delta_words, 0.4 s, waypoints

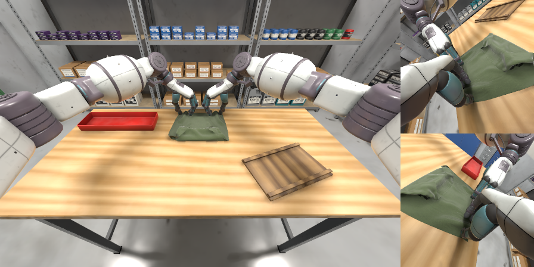R 76 409 623, 0 100 1, -100 0 0, 32, tips 21 30 154, 30 83 155, 6 82 154. L -78 409 623, 0 100 1, -100 0 0, 32, tips 21 -31 154, 30 -84 155, 6 -82 154. Base. Head 0 42. Camera 430, 0 67 74, 100 0 0

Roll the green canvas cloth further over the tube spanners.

R left 7 down 6 away 1 tipleft 1 close 32t503529492i500481495m501492497 L right 6 down 7 away 1 tipaway 0 close 32t502476494i500518495m500507498
